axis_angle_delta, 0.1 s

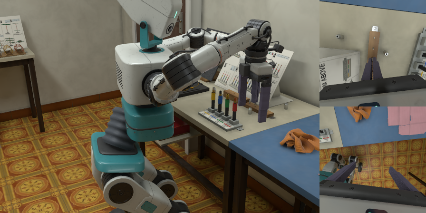R 306 -405 242, 0 0 -100, 0 -100 0, 128. L 598 99 52, 0 0 -100, -87 -48 0, 4. Base. Camera -241 -1393 718, 22 90 -39, 97 -24 -2

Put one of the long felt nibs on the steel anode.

right position: 0.0 0.0 0.0
left position: -1.9 0.2 3.7; rotation: 0.00 0.00 -1.00 6.0; gripper: 0.0
base: 0.0 0.0 0.0
